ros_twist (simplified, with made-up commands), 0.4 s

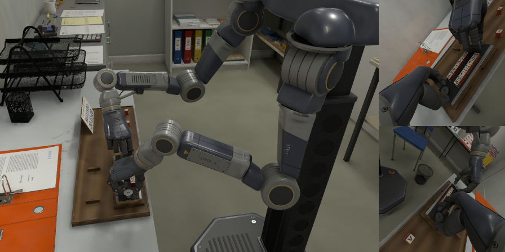R 492 -80 802, 0 0 -100, -24 97 -1, 26, tips 15 26 124, 24 67 125, 6 67 125, -10 40 66, -21 39 60. L 486 100 805, 0 -1 -100, -93 37 0, 26, tips 15 -26 125, 23 -67 125, 6 -68 125, -10 -40 66, -21 -39 59. Base. Camera 481 807 1461, -19 -82 -54, -98 20 4

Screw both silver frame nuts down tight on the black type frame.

right_twist: {linear: {x: 0.000, y: 0.001, z: -0.010}, angular: {x: 0.00, y: -0.01, z: 1.96}}
right_gripper: {position: 0.026}
right_thumb: {thumb_x: 0.000, thumb_y: 0.000, thumb_z: 0.000}
right_index: {index_x: 0.000, index_y: 0.000, index_z: 0.000}
right_middle: {middle_x: 0.000, middle_y: 0.000, middle_z: 0.000}
right_ring: {ring_x: 0.000, ring_y: 0.000, ring_z: 0.000}
right_little: {little_x: 0.000, little_y: 0.000, little_z: 0.000}
left_twist: {linear: {x: 0.000, y: 0.001, z: -0.010}, angular: {x: 0.01, y: 0.02, z: 1.92}}
left_gripper: {position: 0.026}
left_thumb: {thumb_x: 0.000, thumb_y: 0.000, thumb_z: 0.000}
left_index: {index_x: 0.000, index_y: 0.000, index_z: 0.000}
left_middle: {middle_x: 0.000, middle_y: 0.000, middle_z: 0.000}
left_ring: {ring_x: 0.000, ring_y: 0.000, ring_z: 0.000}
left_little: {little_x: 0.000, little_y: 0.000, little_z: 0.000}
cmd_vel: {linear: {x: 0.000, y: 0.000}, angular: {z: 0.000}}
